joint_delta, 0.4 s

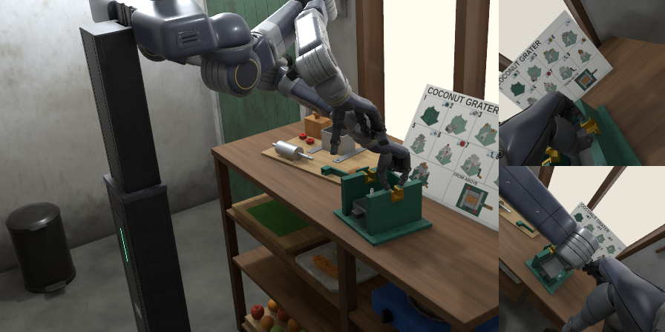R joints -13 106 92 134 -74 -103 -132, 303 -333 308, 0 1 -100, 98 21 0, 96, tips 15 -12 123, 21 106 124, 4 106 125, -13 107 122, -28 104 102. L joints -44 71 -81 33 35 -69 82, 453 -297 139, -1 -1 -100, -99 11 1, 15, tips 16 -26 124, 15 -67 125, 7 -45 63, -10 -43 56, -22 -42 51. Torso joints 699. Base. Camera -471 -1397 870, 40 82 -42, 87 -47 -10

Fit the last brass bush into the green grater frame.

R499500500500500500501500 L504503501508500494499501t500500500i499497501m500500500r500500500l500500500 B500500500
